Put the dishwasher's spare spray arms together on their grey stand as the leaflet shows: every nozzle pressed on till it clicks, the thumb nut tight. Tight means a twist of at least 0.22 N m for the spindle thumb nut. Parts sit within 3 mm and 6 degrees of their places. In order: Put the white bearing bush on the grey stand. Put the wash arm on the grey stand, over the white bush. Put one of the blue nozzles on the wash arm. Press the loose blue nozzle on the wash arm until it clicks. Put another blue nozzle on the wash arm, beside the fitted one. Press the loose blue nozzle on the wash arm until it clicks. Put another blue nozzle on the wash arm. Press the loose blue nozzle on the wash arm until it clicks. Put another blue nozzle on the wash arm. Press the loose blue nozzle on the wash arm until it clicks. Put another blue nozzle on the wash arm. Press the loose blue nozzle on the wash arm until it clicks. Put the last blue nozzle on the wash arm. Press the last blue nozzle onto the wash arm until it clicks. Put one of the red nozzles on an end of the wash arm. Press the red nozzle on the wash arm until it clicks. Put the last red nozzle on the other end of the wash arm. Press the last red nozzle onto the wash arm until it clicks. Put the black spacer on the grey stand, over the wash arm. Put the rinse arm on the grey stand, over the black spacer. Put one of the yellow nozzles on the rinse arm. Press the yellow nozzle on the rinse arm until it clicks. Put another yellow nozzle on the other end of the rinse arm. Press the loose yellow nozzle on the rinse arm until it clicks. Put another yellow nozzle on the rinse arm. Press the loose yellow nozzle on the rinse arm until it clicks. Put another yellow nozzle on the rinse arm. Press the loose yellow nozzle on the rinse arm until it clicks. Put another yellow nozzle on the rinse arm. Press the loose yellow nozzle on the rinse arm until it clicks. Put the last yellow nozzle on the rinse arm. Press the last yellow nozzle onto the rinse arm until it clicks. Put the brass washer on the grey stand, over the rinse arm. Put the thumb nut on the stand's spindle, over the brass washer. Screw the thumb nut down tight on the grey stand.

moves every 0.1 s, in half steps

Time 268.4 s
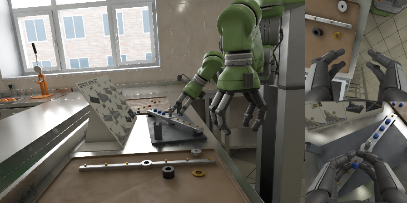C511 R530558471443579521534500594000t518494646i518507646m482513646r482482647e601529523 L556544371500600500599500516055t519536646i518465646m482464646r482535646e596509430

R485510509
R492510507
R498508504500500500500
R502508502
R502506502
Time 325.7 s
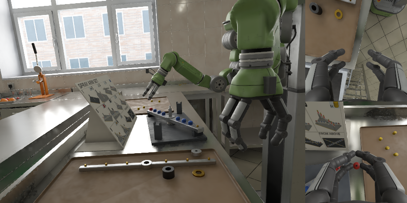C511 R495550538439579500499499600000t518492646i518505646m482516647r482485647e598541546 L555544349500600500599500516055t519536646i518465646m482464646r482535646e596509409

R524488402498474500500
R526488402498474500500
R528490402498474500500
R528490402500472500500
R531492404500470498500
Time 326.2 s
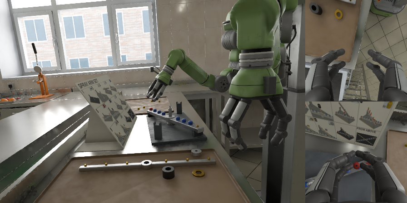C511 R502548509441579485474499597000t518492646i518505646m482516647r482485646e599540541 L555544349500600500599500516055t519536646i518465646m482464646r482535646e596509409

R533494404498470498500
R535494406498470500500
R539496406498470500500
R541498405498470500500
R541500405498468500500
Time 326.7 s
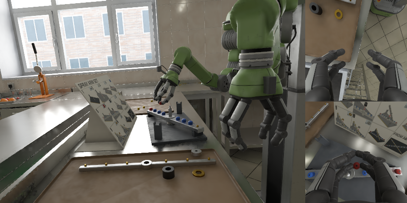C511 R511547482448580470449499586000t518492646i518505646m482516647r482485646e599539534 L555544349500600500599500516055t519536646i518465646m482464646r482535646e596509409

R543502409498466500500t500502499
R547504411498466500500
R551504413498466500500
R555508417500466500500
R562514422500466500500
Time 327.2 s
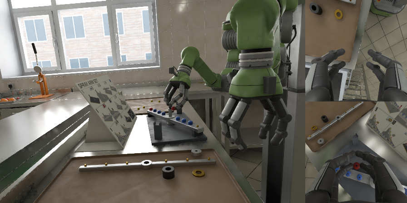C511 R524548457460580455425499566000t518492646i518505646m482516647r482485646e600539528 L555544349500600500599500516055t519536646i518465646m482464646r482535646e596509409

R568518430498466500500
R575524446498470500500
R574528466498476500500
R566526490498484498500
R548522505498492498500
